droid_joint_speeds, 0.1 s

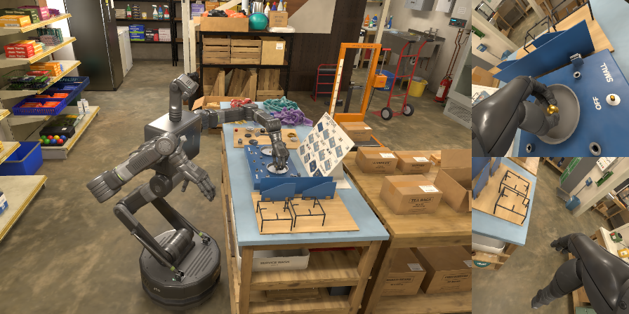R joints 122 85 -77 111 -84 91 -162, 391 -402 242, 0 0 -100, 99 17 0, 96, tips 15 -12 123, 21 106 124, 4 106 125, -13 107 122, -28 104 102. L joints 94 56 -81 104 86 -61 8, 521 193 72, -1 1 -100, -76 66 1, 14, tips 16 -34 123, 23 -62 124, 5 -63 124, -10 -42 57, -22 -42 52. Torso joints 236. Base. Camera 920 -1264 962, -35 80 -49, 91 42 3

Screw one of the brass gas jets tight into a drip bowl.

[0.00, 0.00, 0.00, 0.00, 0.00, 0.00, 0.00, 0.00, 0.000, 0.000, 0.000, 0.000, 0.000, 0.000, 0.000, 0.000, 0.000, 0.000, 0.000, 0.000, 0.000, 0.000, 0.000, -0.34, -0.30, 0.46, 0.38, -1.30, -1.17, 2.36, 0.85, 0.000, 0.000, 0.000, 0.002, -0.010, 0.006, 0.005, -0.013, 0.001, 0.000, 0.005, 0.016, 0.004, 0.005, 0.009, 0.000, 0.000, 0.000, 0.00]
